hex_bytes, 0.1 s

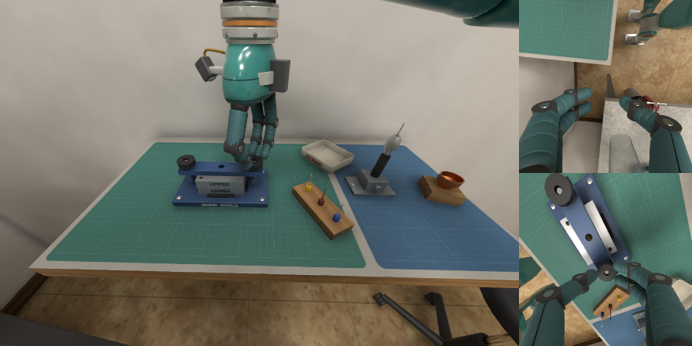R -11 159 234, -1 100 -2, 44 2 90, 23, tips 0 -20 144, 12 19 146, -12 21 147. L -338 107 103, 0 100 0, 2 0 -100, 38, tips 0 28 145, 12 -27 147, -12 -27 147. Base. Head 0 40. Camera 239, 0 65 76, 100 0 0

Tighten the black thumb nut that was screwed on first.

7FE7FA7D0800800800AF98007D5802800834800800825800800800800800800800B26800800800800800800800800800800800800800800
